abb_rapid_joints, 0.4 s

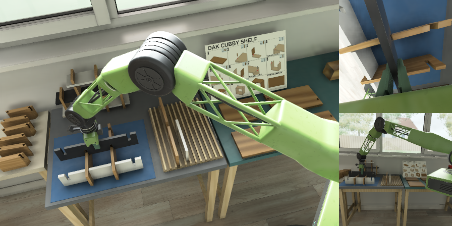R joints -12 64 73 0 43 -34, 1027 197 96, 0 0 -100, 72 -70 0, 12. Torso joints 783. Base. Camera 340 558 1099, 39 -51 -76, -84 -54 -7
MoveAbsJ [-11.5,64.0,73.3,0.0,42.7,-34.2], vmax, fine, tool0;
g_MoveTo 11.5;
Set_torso [783.1];
Set_base [0.0,0.0,0.0];

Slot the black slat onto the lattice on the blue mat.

MoveAbsJ [-11.6,67.2,72.6,-0.1,40.1,-34.2], vmax, fine, tool0;
g_MoveTo 0.0;
